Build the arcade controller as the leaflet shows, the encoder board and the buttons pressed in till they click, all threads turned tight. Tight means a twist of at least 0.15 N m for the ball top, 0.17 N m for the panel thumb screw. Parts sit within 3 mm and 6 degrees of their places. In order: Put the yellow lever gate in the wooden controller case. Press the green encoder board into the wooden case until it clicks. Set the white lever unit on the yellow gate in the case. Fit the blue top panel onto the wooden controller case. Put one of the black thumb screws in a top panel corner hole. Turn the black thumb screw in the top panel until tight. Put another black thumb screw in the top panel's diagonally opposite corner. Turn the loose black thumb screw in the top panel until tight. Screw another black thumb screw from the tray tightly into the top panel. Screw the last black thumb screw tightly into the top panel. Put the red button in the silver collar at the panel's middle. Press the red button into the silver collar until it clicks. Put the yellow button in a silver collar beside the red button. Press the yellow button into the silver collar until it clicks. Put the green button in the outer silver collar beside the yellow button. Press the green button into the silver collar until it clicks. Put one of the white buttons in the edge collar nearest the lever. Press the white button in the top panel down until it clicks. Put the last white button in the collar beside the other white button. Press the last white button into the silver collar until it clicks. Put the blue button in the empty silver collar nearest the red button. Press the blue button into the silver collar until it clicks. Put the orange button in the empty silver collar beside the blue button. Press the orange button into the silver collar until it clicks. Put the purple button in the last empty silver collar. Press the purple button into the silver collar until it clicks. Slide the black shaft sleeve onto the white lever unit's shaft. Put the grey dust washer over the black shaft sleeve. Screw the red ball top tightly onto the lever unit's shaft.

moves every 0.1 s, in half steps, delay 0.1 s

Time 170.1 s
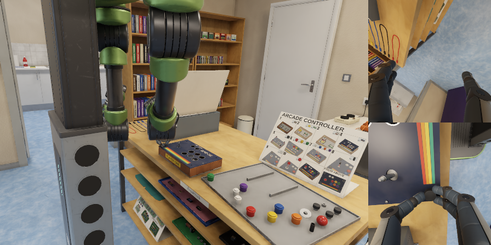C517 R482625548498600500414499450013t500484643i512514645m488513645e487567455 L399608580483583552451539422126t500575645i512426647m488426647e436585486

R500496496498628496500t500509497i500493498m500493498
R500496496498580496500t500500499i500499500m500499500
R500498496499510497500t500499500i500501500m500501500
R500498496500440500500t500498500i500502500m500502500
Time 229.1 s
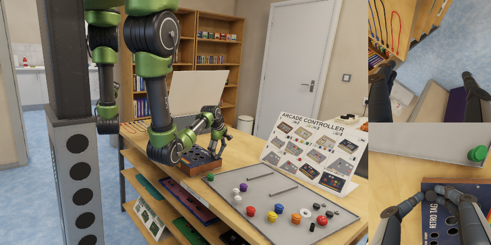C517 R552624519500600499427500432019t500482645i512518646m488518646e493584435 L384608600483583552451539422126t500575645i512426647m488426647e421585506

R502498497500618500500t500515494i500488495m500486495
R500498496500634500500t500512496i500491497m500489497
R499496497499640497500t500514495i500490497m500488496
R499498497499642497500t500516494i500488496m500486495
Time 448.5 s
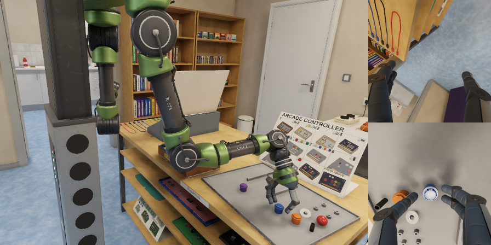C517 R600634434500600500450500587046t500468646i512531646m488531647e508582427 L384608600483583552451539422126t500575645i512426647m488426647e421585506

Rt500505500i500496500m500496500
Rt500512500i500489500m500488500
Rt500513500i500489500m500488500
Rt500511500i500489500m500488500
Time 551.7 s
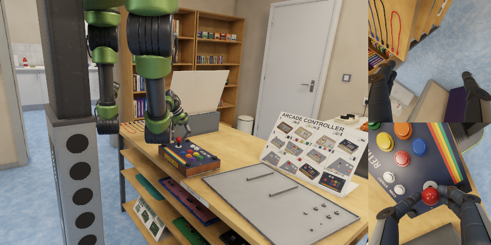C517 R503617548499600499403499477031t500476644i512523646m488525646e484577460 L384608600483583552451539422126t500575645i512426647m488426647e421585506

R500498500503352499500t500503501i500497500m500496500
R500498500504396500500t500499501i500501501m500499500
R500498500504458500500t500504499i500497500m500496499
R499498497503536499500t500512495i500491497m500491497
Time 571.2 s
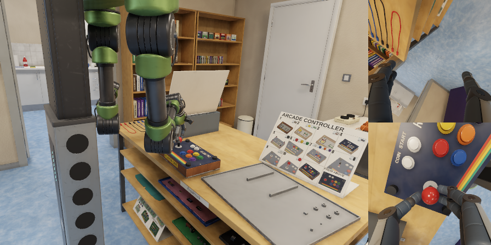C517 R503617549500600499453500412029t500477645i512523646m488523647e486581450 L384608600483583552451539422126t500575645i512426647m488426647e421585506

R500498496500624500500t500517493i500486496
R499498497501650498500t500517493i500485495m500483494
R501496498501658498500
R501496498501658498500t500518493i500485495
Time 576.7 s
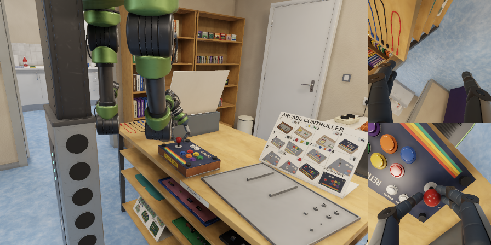C517 R503617548500600499401500515028t500479643i512520645m488528647e484574466 L384608600483583552451539422126t500575645i512426647m488426647e421585506

R500498504502392501500t500500502i500502501m500495500
R500498500503420499500i500502501m500494500
R501498498t500496502
hold
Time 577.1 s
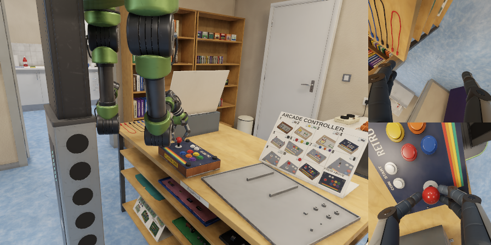C517 R503617549500600499407499463030t500477645i512524646m488525647e484578458 L384608600483583552451539422126t500575645i512426647m488426647e421585506

R501498498500500500500t500507498i500494499m500494498
R499500497500514500500t500517494i500488497m500488496
R500500496500526500500t500522491i500483495m500483494
R500498496500538500500t500517493i500485495m500486495
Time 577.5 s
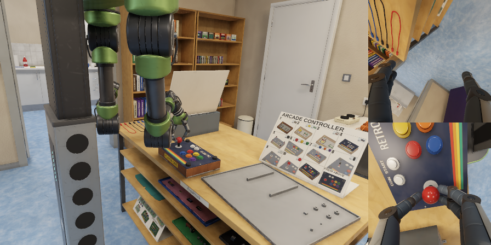C517 R503617549500600500409500458027t500479645i512523646m488522646e485578457 L384608600483583552451539422126t500575645i512426647m488426647e421585506

R499498497500544500500t500513496i500487496m500488496
R501498498501548498500t500514495i500486496m500486496
R499498497501550498500t500516494i500485495m500484495
R501498498501552498500t500517493i500485495m500483494
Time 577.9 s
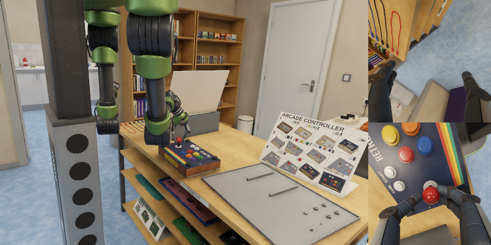C517 R503617549500600500402500479025t500480644i512522646m488522646e484577460 L384608600483583552451539422126t500575645i512426647m488426647e421585506

R501498498500552500500
R500498500500552500500
R500498500500548500500
R500498500500536500500
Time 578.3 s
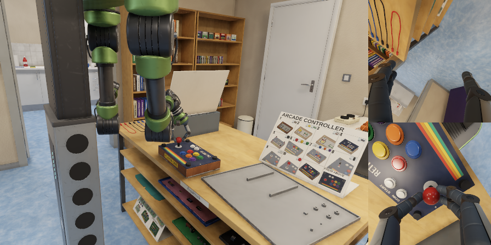C517 R503617548500600500400500506024t500480644i512521646m488523646e484575464 L384608600483583552451539422126t500575645i512426647m488426647e421585506

hold
hold
hold
hold
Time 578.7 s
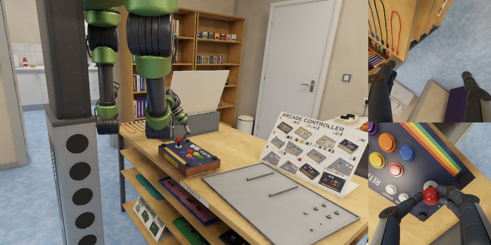C517 R503617548500600499402500520024t500480644i512521646m488523646e484573467 L384608600483583552451539422126t500575645i512426647m488426647e421585506

Rt500509497i500493498m500491497
Rt500499500i500499500m500499500
Rt500498500i500501500m500501500
Rt500498500i500503500m500502500
R500498500t500497500i500504500m500504500
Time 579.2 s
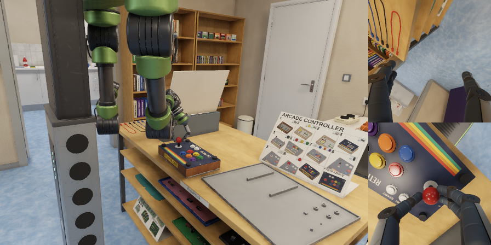C517 R503617549500600500402500521028t500478644i512523646m488524647e484573467 L384608600483583552451539422126t500575645i512426647m488426647e421585506

Rm500503500
Rm500501500
hold
hold
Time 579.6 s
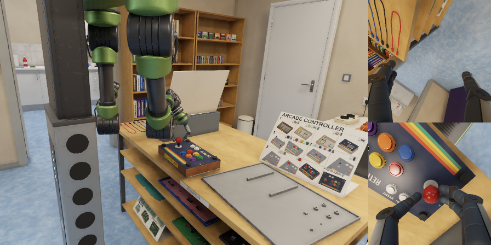C517 R503617549500600500402500522034t500475644i512526646m488527647e484573467 L384608600483583552451539422126t500575645i512426647m488426647e421585506

R499498497
R499492497
R499480497
R505464484500498500500t500491501i500508500m500508500
R514448464500496500500t500487501i500511500m500511500
R529446433500492500500t500488501i500510500
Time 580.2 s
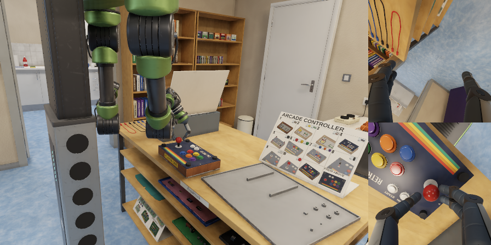C517 R503615549500600500402500522037t500474644i512528646m488528647e484573467 L384608600483583552451539422126t500575645i512426647m488426647e421585506

R541454405500488500500
R549464386500484500500t500497500
R552470377500484500500t500498500
R555472373500484500500
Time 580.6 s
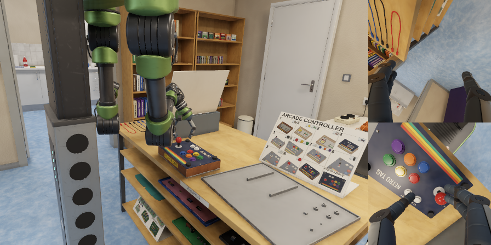C517 R509607536500600500401500516058t500462645i512537646m488537647e486578457 L384608600483583552451539422126t500575645i512426647m488426647e421585506

R555472373498484499500
R555474373498484499500
R552474374498482499500
R555474373498482499500
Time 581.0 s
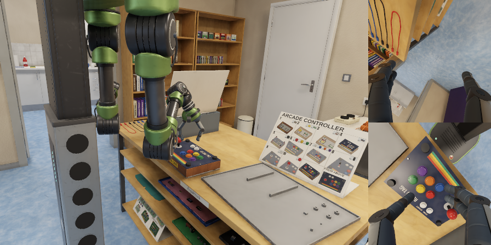C517 R518603516500600500400500507059t500461645i512537646m488538647e487583440 L384608600483583552451539422126t500575645i512426647m488426647e421585506

R553472372498484499500
R553472375500484500500
R551474376500484500500
R548476388501486498500
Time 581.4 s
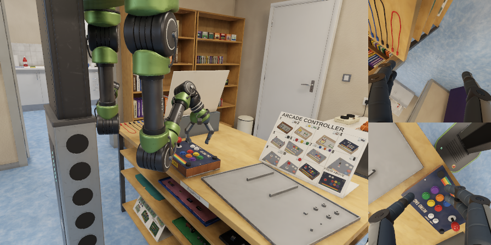C517 R527598496499600500400499497059t500461645i512537646m488538647e485585425 L384608600483583552451539422126t500575645i512426647m488426647e421585506

R537480408499488497500
R526486436
hold
R505496484498498499500
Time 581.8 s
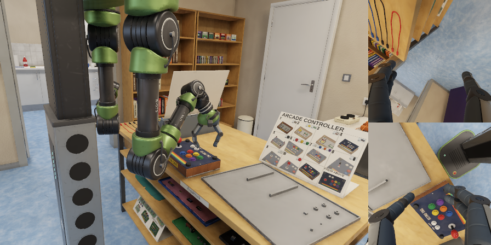C517 R533595480500600500401500490059t500461645i512537646m488538647e480585415 L384608600483583552451539422126t500575645i512426647m488426647e421585506

hold
hold
hold
hold
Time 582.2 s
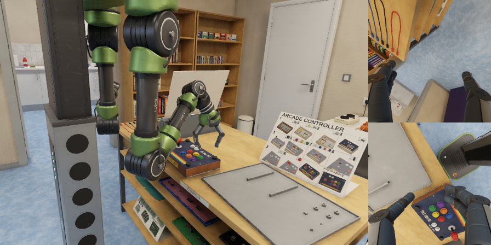C517 R534595479500600500401500489059t500461645i512537646m488538647e480585414 L384608600483583552451539422126t500575645i512426647m488426647e421585506

hold
hold
hold
hold
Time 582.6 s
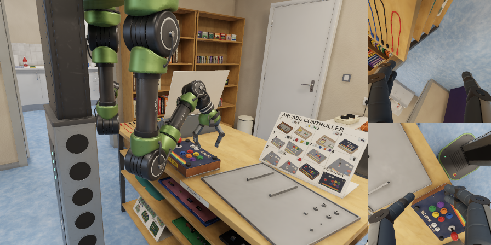C517 R534595479500600500401500489059t500461645i512537646m488538647e480585414 L384608600483583552451539422126t500575645i512426647m488426647e421585506

hold
hold
hold
hold
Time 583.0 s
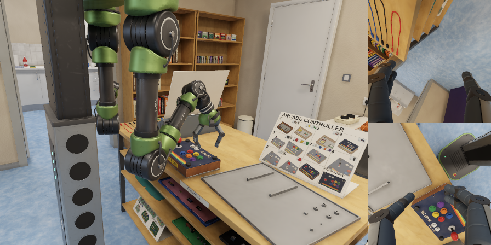C517 R534595479500600500401500489059t500461645i512537646m488538647e480585414 L384608600483583552451539422126t500575645i512426647m488426647e421585506

done
